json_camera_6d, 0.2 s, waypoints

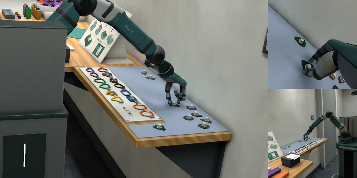R 168 49 1841, -7 94 34, 93 -6 37, 12, tips 15 28 125, 15 67 126, 6 43 74. Base. Camera 653, 11 -94 -33
{"arm": {"position": [0.168, 0.049, 1.841], "rotation": [-0.365, -0.346, 0.865, 0.928, -0.062, 0.367], "gripper": 0.012, "thumb": [0.015, 0.028, 0.125], "index": [0.015, 0.067, 0.126], "middle": [0.006, 0.043, 0.074]}, "base": [0.000, 0.000, 0.000]}

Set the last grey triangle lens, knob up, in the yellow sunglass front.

{"arm": {"position": [0.167, 0.049, 1.841], "rotation": [-0.365, -0.346, 0.865, 0.928, -0.063, 0.366], "gripper": 0.007, "thumb": [0.015, 0.033, 0.125], "index": [0.015, 0.060, 0.126], "middle": [0.006, 0.043, 0.073]}, "base": [0.000, 0.000, 0.000]}
